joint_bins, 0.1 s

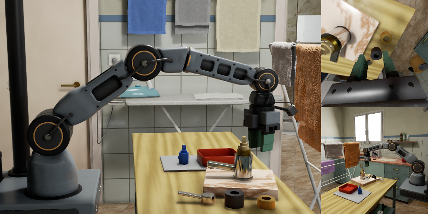R joints -2 47 58 0 75 -25, 647 20 167, 0 0 -100, 45 -89 0, 38. Torso joints 505. Base. Camera 272 -1264 493, 7 98 -16, 100 -7 0

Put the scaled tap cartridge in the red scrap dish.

123 125 128 128 130 148 102 128 128 128 128
